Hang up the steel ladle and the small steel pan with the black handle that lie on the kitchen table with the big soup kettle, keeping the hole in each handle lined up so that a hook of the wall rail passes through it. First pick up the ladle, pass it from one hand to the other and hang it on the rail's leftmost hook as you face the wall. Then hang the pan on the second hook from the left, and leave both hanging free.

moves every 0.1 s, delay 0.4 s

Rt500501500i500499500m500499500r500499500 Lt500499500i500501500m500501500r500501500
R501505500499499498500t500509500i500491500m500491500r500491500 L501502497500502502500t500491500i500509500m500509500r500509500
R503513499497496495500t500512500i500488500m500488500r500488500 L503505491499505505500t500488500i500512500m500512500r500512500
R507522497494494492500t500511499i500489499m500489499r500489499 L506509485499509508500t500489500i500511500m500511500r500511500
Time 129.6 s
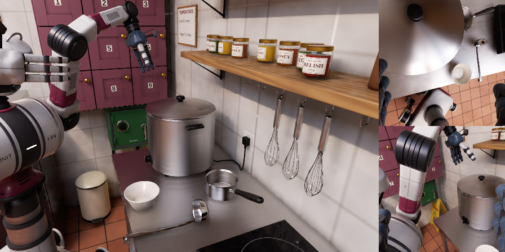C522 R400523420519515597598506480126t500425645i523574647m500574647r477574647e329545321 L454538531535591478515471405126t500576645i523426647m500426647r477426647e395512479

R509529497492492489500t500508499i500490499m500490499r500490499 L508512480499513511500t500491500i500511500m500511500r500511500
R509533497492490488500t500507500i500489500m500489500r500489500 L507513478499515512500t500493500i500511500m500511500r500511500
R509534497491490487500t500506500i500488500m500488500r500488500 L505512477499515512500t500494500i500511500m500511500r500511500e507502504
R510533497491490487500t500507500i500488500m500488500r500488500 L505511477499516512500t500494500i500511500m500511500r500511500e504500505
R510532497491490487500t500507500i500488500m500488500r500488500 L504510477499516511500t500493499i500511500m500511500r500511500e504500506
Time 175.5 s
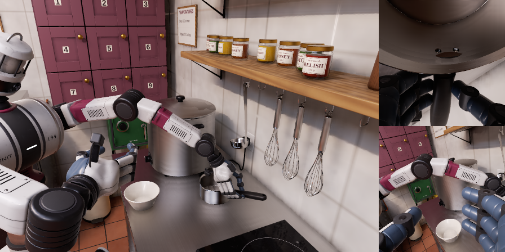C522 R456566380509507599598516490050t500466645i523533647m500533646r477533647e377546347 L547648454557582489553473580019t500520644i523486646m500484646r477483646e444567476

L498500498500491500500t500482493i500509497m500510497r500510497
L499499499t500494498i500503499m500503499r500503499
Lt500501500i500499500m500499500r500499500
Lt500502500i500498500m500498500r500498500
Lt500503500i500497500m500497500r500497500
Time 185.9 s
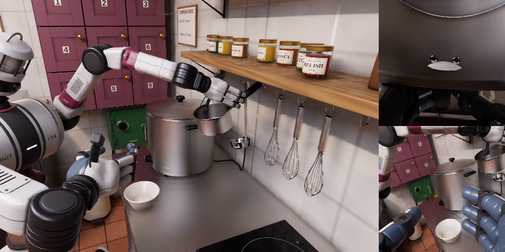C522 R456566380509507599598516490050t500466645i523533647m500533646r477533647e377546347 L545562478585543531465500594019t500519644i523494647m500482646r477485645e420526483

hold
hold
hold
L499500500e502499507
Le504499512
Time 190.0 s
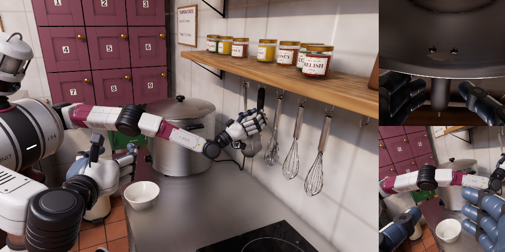C522 R456566380509507599598516490050t500466645i523533647m500533646r477533647e377546347 L566579487581449530464497593040t500530645i523473647m500472646r477472647e445581474

L457499482e475469472
Re500499501 L457499482e480466486
Re499499501 L463500484e486469497
L472500487e491476502
L485500492e496487503
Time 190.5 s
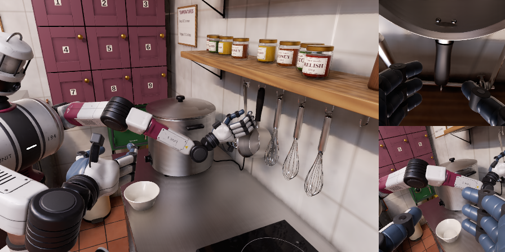C522 R456566380509507599598516490050t500466645i523533647m500533646r477533647e377546347 L551579481581449529464496593049t500534645i523468647m500468646r477467646e437570461

hold
hold
hold
hold
hold
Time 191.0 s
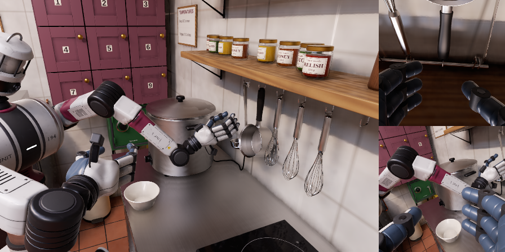C522 R456566380509507599598516490050t500466645i523533647m500533646r477533647e377546347 L536579474581449529464497593049t500534645i523467647m500468646r477467646e430556458

hold
hold
hold
hold
hold
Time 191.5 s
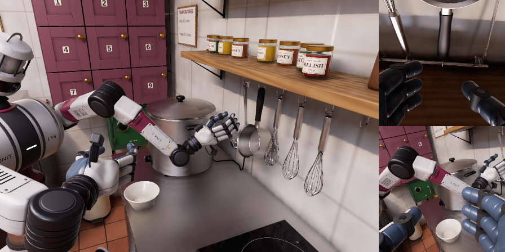C522 R456566380509507599598516490050t500466645i523533647m500533646r477533647e377546347 L536579474581449530464497593049t500534645i523467647m500468646r477467646e430556458

hold
hold
hold
hold
hold
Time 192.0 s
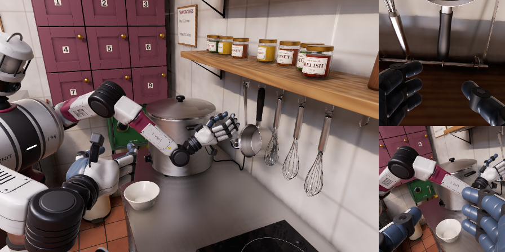C522 R456566380509507599598516490050t500466645i523533647m500533646r477533647e377546347 L536579474581449530464497593049t500534645i523467647m500468646r477467646e430556458

hold
hold
hold
hold
hold
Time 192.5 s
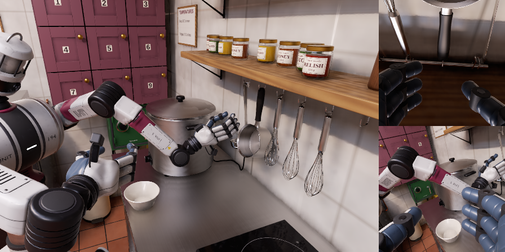C522 R456566380509507599598516490050t500466645i523533647m500533646r477533647e377546347 L536579474581449530464497593049t500534645i523467647m500468646r477467646e430556458

hold
hold
hold
hold
hold
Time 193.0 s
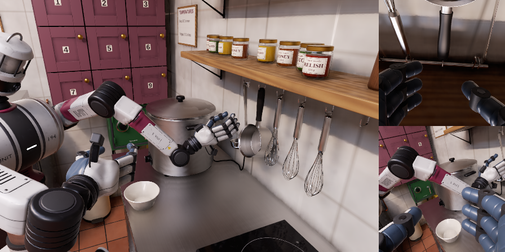C522 R456566380509507599598516490050t500466645i523533647m500533646r477533647e377546347 L536579474581449530464497593049t500534645i523467647m500468646r477467646e430556458

hold
hold
hold
hold
hold
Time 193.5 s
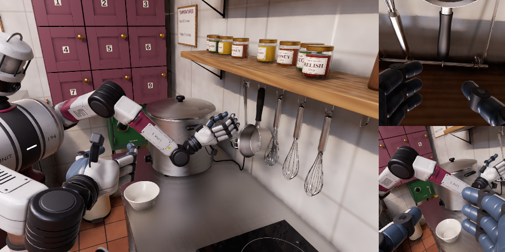C522 R456566380509507599598516490050t500466645i523533647m500533646r477533647e377546347 L536579474581449530464497593049t500534645i523467647m500468646r477467646e430556458

done
